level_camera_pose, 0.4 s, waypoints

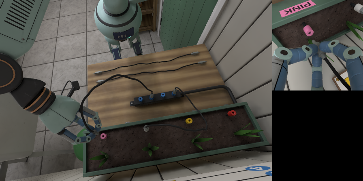R -163 391 40, 44 84 -31, 71 -54 -45, 6, tips 0 -8 144, 12 5 146, -10 5 146. Base. Camera 1353, -7 92 40, 100 8 0
R459598260544584469571446455006t500500500i500500500m500500500 B500500500

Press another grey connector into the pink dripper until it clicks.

R461602259545584468571445455018t500518488i470486477m531489477
